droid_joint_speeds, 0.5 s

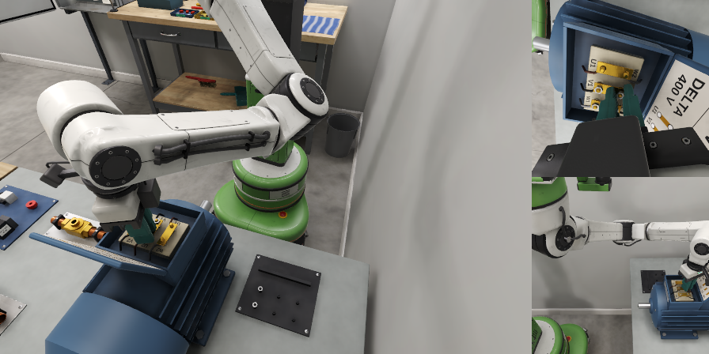R joints -66 57 74 102 -59 -110 -146, 765 108 259, 0 0 -100, 86 51 0, 12. Torso joints 562. Base. Camera 928 402 664, -64 -27 -71, -39 92 0

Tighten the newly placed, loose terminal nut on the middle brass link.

[-0.03, 0.29, 0.29, -0.02, -0.27, 0.29, 0.61, 1.00, 0.000, 0.000, 0.000, 0.000]
